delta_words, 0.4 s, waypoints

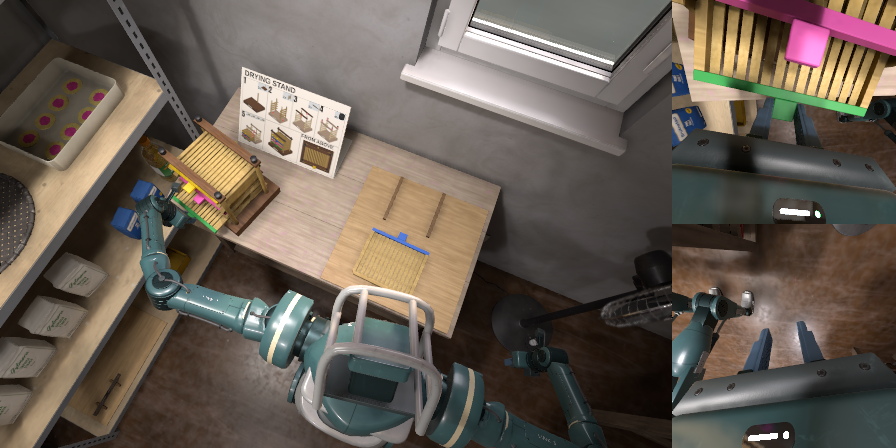R 596 1373 26, -11 99 -4, 99 10 -10, 36. L -514 1262 505, 18 95 24, 79 0 -62, 29. Base. Camera 1850, 0 93 36, 100 0 0

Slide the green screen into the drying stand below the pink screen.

L down 1 near 1 tipaway 0 close 29 B500500500
